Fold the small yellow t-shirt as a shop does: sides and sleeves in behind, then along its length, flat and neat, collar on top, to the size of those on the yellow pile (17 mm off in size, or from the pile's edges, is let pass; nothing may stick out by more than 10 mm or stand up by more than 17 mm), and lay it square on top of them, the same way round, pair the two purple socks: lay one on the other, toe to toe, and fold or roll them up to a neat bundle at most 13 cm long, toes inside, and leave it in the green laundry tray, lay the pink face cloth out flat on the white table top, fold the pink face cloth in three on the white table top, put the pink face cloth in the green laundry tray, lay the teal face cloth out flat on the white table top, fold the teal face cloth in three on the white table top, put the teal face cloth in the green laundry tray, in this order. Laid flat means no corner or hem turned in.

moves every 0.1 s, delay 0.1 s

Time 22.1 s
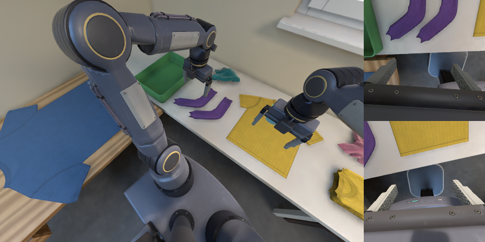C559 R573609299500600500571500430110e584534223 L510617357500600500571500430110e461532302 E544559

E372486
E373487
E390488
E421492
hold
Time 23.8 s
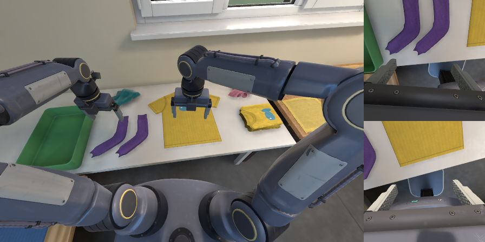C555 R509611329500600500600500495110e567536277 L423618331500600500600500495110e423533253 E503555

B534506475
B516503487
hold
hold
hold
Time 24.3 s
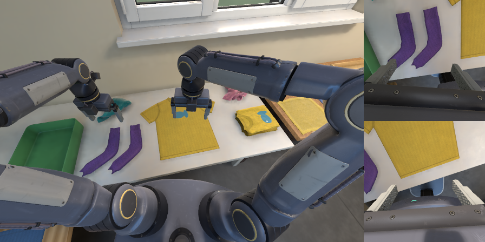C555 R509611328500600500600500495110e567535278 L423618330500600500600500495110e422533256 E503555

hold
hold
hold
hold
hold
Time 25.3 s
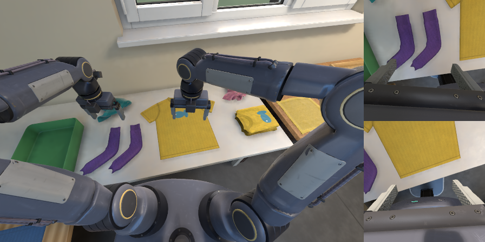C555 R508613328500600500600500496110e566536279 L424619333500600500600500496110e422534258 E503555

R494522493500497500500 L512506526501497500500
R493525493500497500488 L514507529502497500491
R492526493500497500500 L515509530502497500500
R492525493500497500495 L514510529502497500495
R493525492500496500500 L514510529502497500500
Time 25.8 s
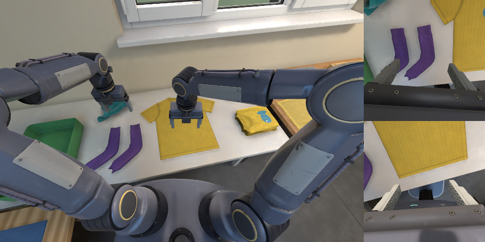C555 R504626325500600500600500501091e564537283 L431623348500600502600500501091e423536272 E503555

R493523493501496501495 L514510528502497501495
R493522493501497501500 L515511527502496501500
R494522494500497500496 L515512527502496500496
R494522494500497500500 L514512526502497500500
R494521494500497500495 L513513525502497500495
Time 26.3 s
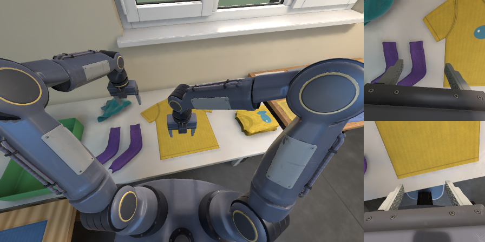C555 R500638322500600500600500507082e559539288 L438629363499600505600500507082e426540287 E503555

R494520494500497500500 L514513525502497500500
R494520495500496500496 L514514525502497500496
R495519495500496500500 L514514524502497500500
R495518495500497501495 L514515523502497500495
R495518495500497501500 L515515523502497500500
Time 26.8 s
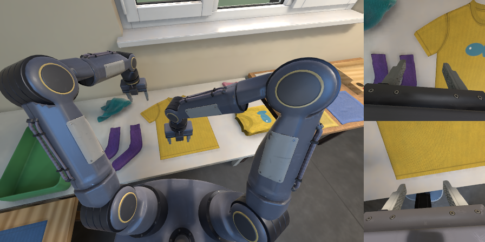C555 R497649320500600500599500513069e554542294 L445637376499600508599500513069e431546300 E503555

R496518496500497500495 L515516523502497500496
R496517496500497500500 L514516522502496500500
R496516496501497500496 L514516521502496501495
R496516496501497500500 L514516521502497501500
R496515497500497500496e493509511 L515516521502498500496
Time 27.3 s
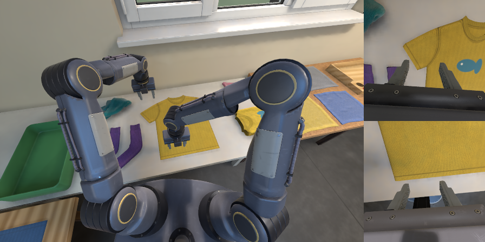C555 R494659318500600500598500519059e548546298 L452646389497599510598501519060e437554311 E503555

R497514498 L514517520
R497515498500499500496 L515519520501499500496
R497514497 L514520519
R497513497500500500496 L514521518501500500497
R497512497 L515522518
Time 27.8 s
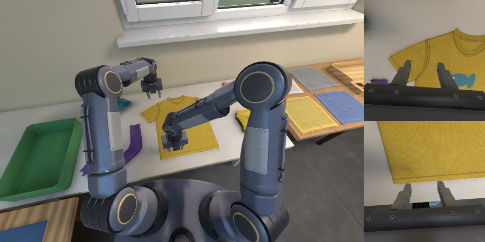C555 R492667317500600500598500521047e543550302 L459656399497599511598500521048e443565321 E503555

R497512498500500501497 L515523518501500500496
R498511498 L515524517
R499511498500500500497 L514524516500500500497
R498509498 L513523514
R498508499 L511520512
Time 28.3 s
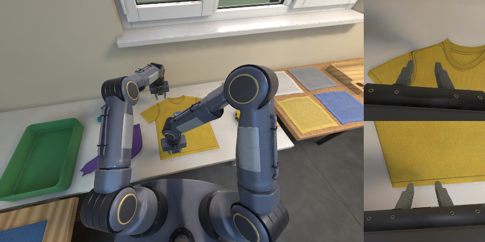C555 R491673316500600499598500521042e539553305 L467669409497599511598500521042e450580330 E503555

R499505499 L508515508
R500503499 L506511505
L503504502
hold
hold
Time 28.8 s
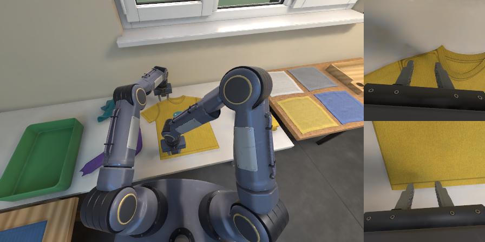C555 R490675316500600500598500521042e537554306 L470675412497599512598500521042e454590333 E503555

hold
R500500499
hold
hold
L501498498
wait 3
L500500499
R501501499 L500501499
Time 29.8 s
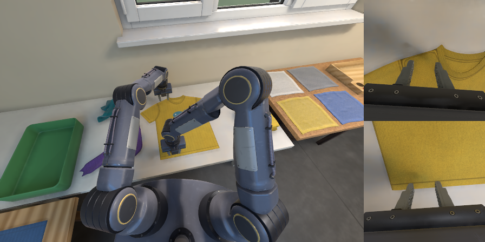C555 R490675316500600499598500521042e537554306 L470675412497599512598500521042e454590333 E503555

R501503499 L500503499
R500505498 L501504499
R500505499 L501504499
R500504499 L500504499
R500504499 L500504499
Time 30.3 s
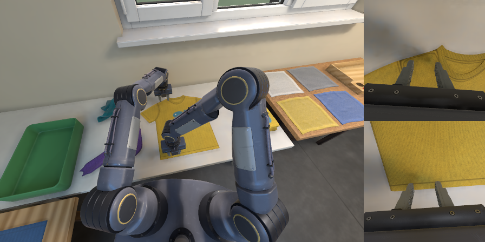C555 R490677316500600499598500521042e536555306 L470677412497599512598500521042e455591333 E503555

R500504499 L500504499
R500504499 L500503499
R500504499 L500504499
R500504499 L501504499
R500504499 L501504499
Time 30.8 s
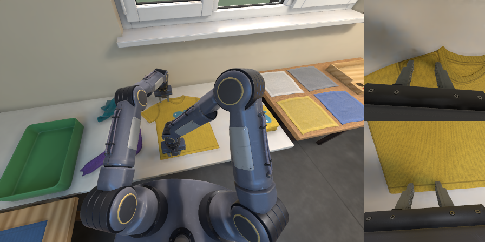C555 R490679316500600499598500521042e534556307 L470679412497599512598500521042e455593334 E503555

R500504499501500500497 L500503499
R501504499 L500503499500500500497
R500499499500500500500 L500499499
R500499499500500500496
R501500499500500500500 L500499499500500500496
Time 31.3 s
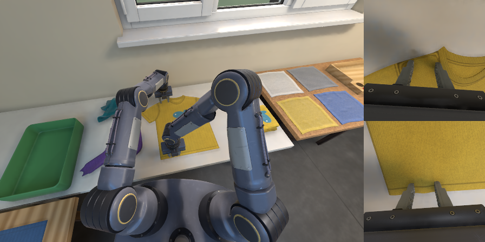C555 R490681316500600500598500521039e533557307 L470681413497599512598500521042e455594334 E503555

R501500499 L501499498500500500509
hold
hold
L500499499
R500500499500500500503 L500500499
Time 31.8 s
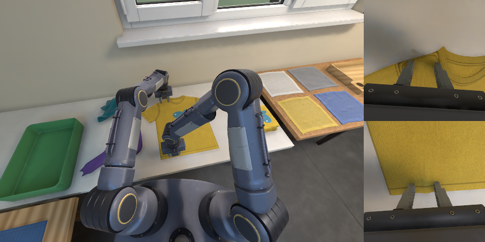C555 R490681316500600500598500521038e533557307 L470680412497599511598500521041e455594334 E503555

R501501499 L500501500
R501502499 L500502500
L500502499
hold
L500503499
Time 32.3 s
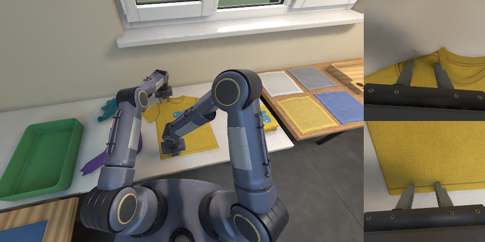C555 R490681316500600500598500521040e533557308 L470681413498599512598500521041e455595334 E503555

R500502499500500500494 L500503499501500500494
hold
hold
L500503499500500500497
R501502499500500500497
hold
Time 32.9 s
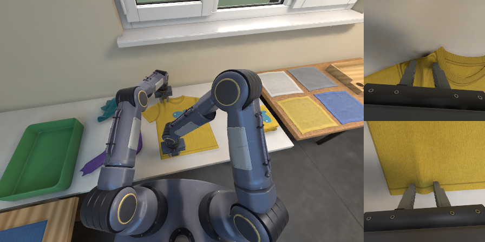C555 R490681316500600500598500521035e533557308 L470681413498599512598500521033e455594334 E503555

R501502499500500500496 L500503498500500500496
hold
L500502499500500500497
R501501499
R501501499500500500493 L501503499500500500496
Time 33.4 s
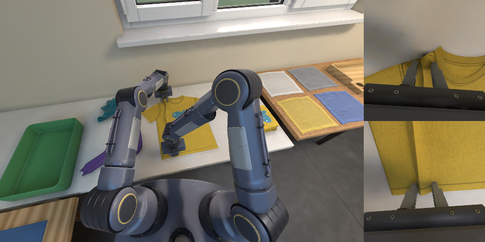C555 R490681316500600500598500521029e533557308 L470681413498599512598500521026e455594334 E503555

R501502499
hold
hold
R500502499500500500494 L500503498500500500494
hold
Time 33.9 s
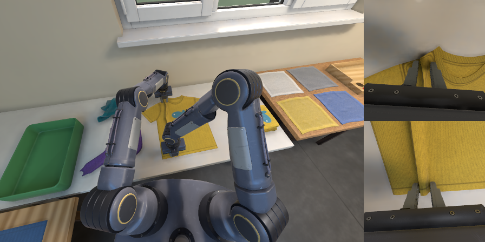C555 R490681316500600500598500521022e533557308 L470681413498599512598500521023e455594334 E503555

L500503498500500500497
hold
R501502499500500500494 L500503498500500500496
hold
hold
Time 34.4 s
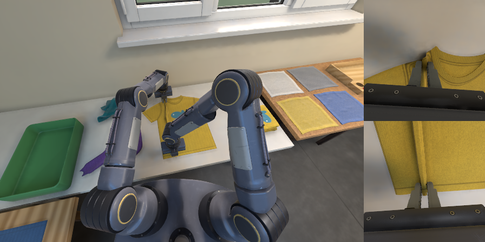C555 R490681316500600500598500521011e533557308 L470681413498599512598500521011e455594334 E503555

hold
R501502499500500500494 L500502498499500500495
R501502499500500500494 L500503498499500500495
hold
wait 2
R501502499500500500490
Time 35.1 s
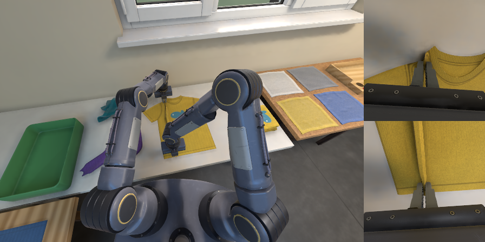C555 R490681316500600500598501521004e533557308 L470681413498599512598500521005e455594334 E503555

hold
hold
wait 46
R501499498 L501500499
R502495498500500499500 L501496499500501501500
R503490498 L501490500
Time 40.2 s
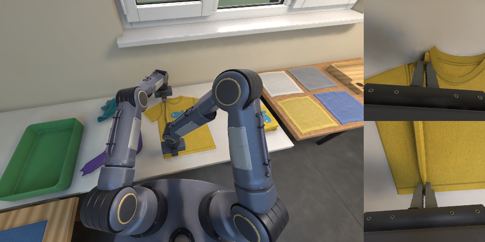C555 R490681316499600500598501521004e533557308 L470680413498599512598500521005e455594334 E503555

R503484499 L502483500
R504481499501500500500 L502479500501499500500
R506479499 L503478499
R507479498500498500500 L503479498500499500500
R508478499 L504478499500498500500
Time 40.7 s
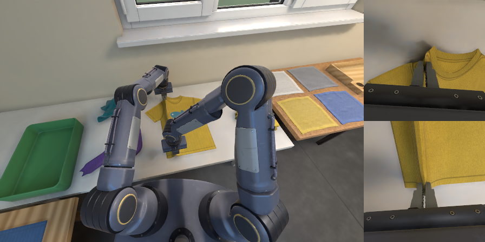C555 R492673316500600501598500521004e538552304 L471673413497599512598500521004e455590333 E503555

R509479499500498500500 L504479499500498500500
R511479499500498500500 L504478499500498500500
R512480499500498499500 L504479498500498500500
R512481500500498500500 L505480497501498500500
R512483500500498500500 L505482497500498500500
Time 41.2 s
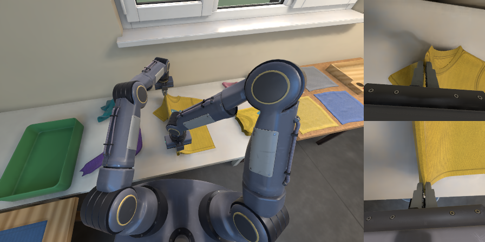C555 R497662316500600500597499525004e548546298 L473662413497599512597500525004e457585331 E503555

R512485500 L505484497500498500500
R509489500 L504489498
R507492500499499500500 L502492498
hold
R501498499 L500498498
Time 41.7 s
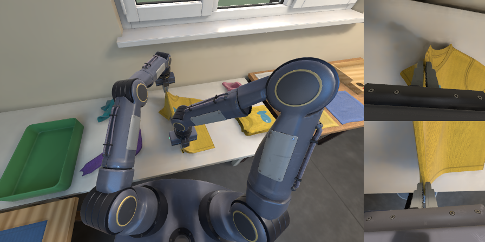C555 R502655316500600500596500527004e555543294 L475655412497599512596500527004e458582330 E503555

L500499499
hold
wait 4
R501499498
hold
hold
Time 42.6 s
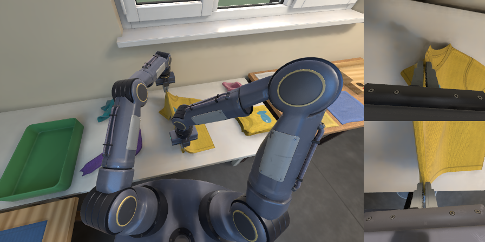C555 R502654316500600500596500527004e555543294 L475655412497599512596500527004e458582330 E503555

R500500499
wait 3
R503496499501499500500 L500495498500499500500
R506492499501498500500 L500491497500497500500
R510487499500496500500 L501486496501496500500
R513483499500495500500 L501483495501495500500
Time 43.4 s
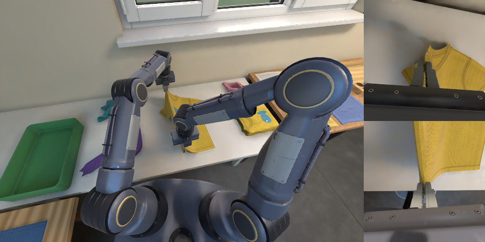C555 R504652316500600501596500529004e557542292 L475653411496599511596500530004e458581330 E503555

R517480499500494500500 L501479494500495500500
R519477499500494500500 L501476492500494500500
R520477499500494499500 L501476491500493500500
R521476499500493499500 L500476491500493500500
R520477500500493500500 L499477491500493500500
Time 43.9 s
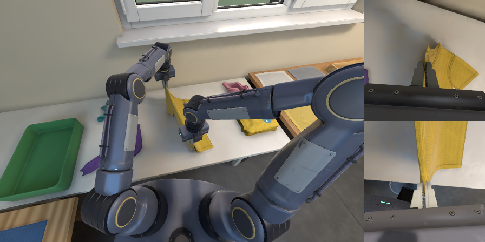C555 R513642316501600501592499539004e567538284 L475642408495599512592500540004e458574327 E503555

R520477501500493500500 L499476491500493500500
R520478501500494500500 L499477490500493500500
R521477501500494500500 L498477489500493500500
R521478501500493500500 L498477489500493500500
R521478502500492499500 L498477488500493500500
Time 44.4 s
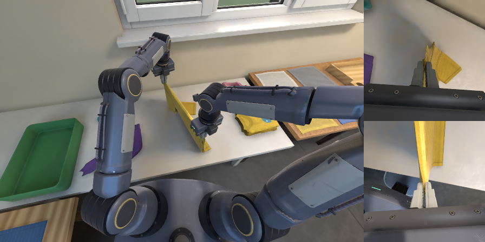C555 R524630317500600501587500550004e575535271 L475630404494599511586500551004e457566322 E503555

R521477503500490499500 L496476487500491500500
R521477504500489499500 L494476485500489500500
R522476505500488500500 L492476483500488500500
R523476506500488500500 L491476481500488500500
R522476507500489500500 L490476479500488500500
